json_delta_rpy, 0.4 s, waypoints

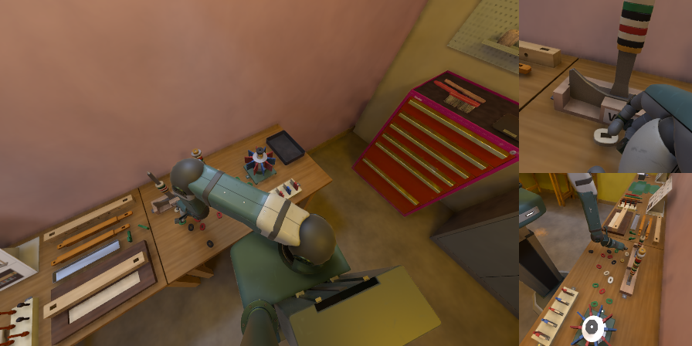R 451 440 56, -8 54 -84, 99 16 0, 25, tips 17 19 106, 16 75 108, 6 43 74. Base. Camera 5 151 978, 51 -18 -84, -33 -94 0

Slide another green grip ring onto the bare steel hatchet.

{"arm": {"position": {"x": -37.3, "y": 2.8, "z": -34.8}, "rotation": {"roll": 2.8, "pitch": 0.5, "yaw": 0.7}, "thumb": {"thumb_x": -0.1, "thumb_y": 0.1, "thumb_z": 0.6}, "index": {"index_x": 0.0, "index_y": 0.1, "index_z": -0.1}, "middle": {"middle_x": 0.0, "middle_y": 0.1, "middle_z": -0.1}}, "base": {"forward": 0.1, "left": 0.0, "turn_left": 0.0}}
